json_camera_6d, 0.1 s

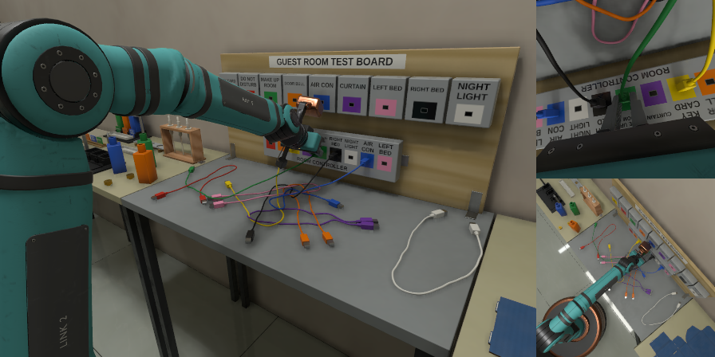R 148 -81 1019, 53 26 80, -78 -21 59, 16. Camera 446, -5 -92 -39
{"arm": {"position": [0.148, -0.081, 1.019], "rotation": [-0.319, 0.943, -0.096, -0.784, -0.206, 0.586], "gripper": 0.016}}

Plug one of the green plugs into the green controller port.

{"arm": {"position": [0.149, -0.081, 1.020], "rotation": [-0.318, 0.943, -0.095, -0.785, -0.205, 0.585], "gripper": 0.000}}
